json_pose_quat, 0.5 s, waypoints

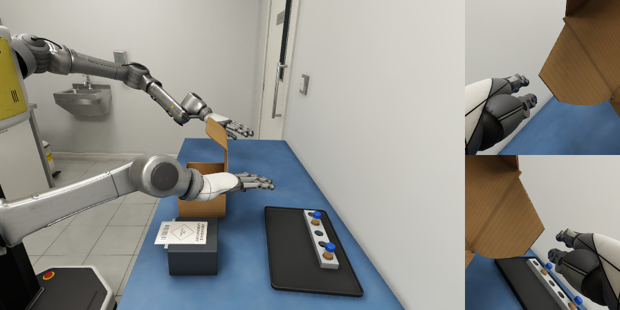R 789 -224 116, 33 17 -93, 82 44 37, 39, tips 30 105 101, 29 155 104, 5 166 110, -19 157 105. L 790 220 115, 33 -18 -93, -82 43 -38, 40, tips 30 -105 101, 29 -155 105, 4 -166 110, -19 -156 105. Base. Camera 750 -716 480, 6 91 -40, 100 -5 4
{"right": {"position": [0.789, -0.224, 0.116], "rotation": [0.099, 0.505, 0.842, 0.162], "gripper": 0.039, "thumb": [0.030, 0.105, 0.101], "index": [0.029, 0.155, 0.104], "middle": [0.005, 0.166, 0.110], "ring": [-0.019, 0.157, 0.105]}, "left": {"position": [0.790, 0.220, 0.115], "rotation": [0.097, -0.506, 0.841, -0.166], "gripper": 0.040, "thumb": [0.030, -0.105, 0.101], "index": [0.029, -0.155, 0.105], "middle": [0.004, -0.166, 0.110], "ring": [-0.019, -0.156, 0.105]}, "base": [0.000, 0.000, 0.000]}

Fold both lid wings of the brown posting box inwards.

{"right": {"position": [0.764, -0.194, 0.116], "rotation": [0.100, 0.520, 0.832, 0.162], "gripper": 0.040}, "left": {"position": [0.765, 0.193, 0.115], "rotation": [0.101, -0.517, 0.835, -0.161], "thumb": [0.031, -0.105, 0.101], "index": [0.029, -0.155, 0.104], "ring": [-0.019, -0.157, 0.105]}}
